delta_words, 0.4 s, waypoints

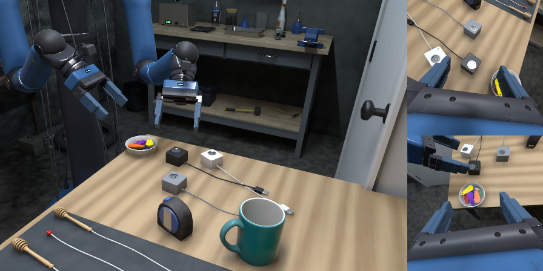R -229 334 817, 72 67 -20, -27 0 -96, 94. L -55 369 801, -5 68 -73, -100 0 7, 94. Camera 462, 2 45 89, 100 -5 0

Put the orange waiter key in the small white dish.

done
